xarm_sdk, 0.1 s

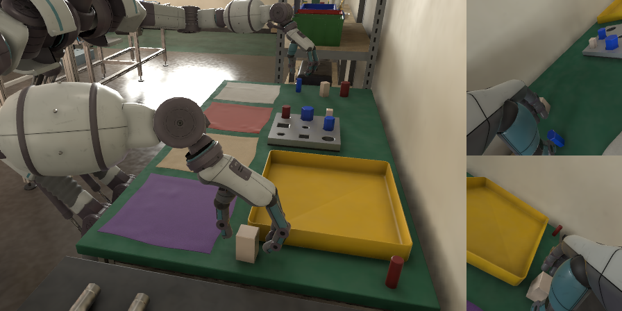R 744 -505 852, 0 0 -100, 100 -7 0, 62, tips 21 17 153, 30 99 155, 6 99 154. L 765 531 895, 0 -1 -100, -94 34 -1, 45, tips 21 -25 153, 30 -91 155, 5 -91 155. Base. Camera 840 -1034 1303, -20 86 -47, 97 23 0
right.set_servo_cartesian([743.7, -504.9, 852.0, -180.0, 0.1, 86.0])
right.set_gripper_position(444)
right.move_thumb(21.2, 16.6, 153.2)
right.move_index(29.7, 99.0, 154.7)
right.move_middle(5.9, 99.4, 154.5)
left.set_servo_cartesian([765.2, 530.5, 894.8, -179.7, -0.8, -110.2])
left.set_gripper_position(324)
left.move_thumb(21.4, -25.2, 153.4)
left.move_index(30.1, -91.0, 154.6)
left.move_middle(5.4, -90.9, 154.9)
base.move(0.0, 0.0, 0.0)

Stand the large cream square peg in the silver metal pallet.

right.set_servo_cartesian([743.9, -504.7, 851.5, -179.9, 0.1, 85.8])
right.set_gripper_position(429)
right.move_thumb(21.2, 18.6, 153.2)
right.move_index(29.7, 97.0, 154.7)
right.move_middle(5.9, 97.4, 154.5)
left.set_servo_cartesian([765.3, 530.5, 894.7, -179.7, -0.8, -110.2])
left.move_thumb(21.5, -24.9, 153.4)
left.move_index(30.1, -90.7, 154.6)
base.move(0.0, -0.1, 0.0)
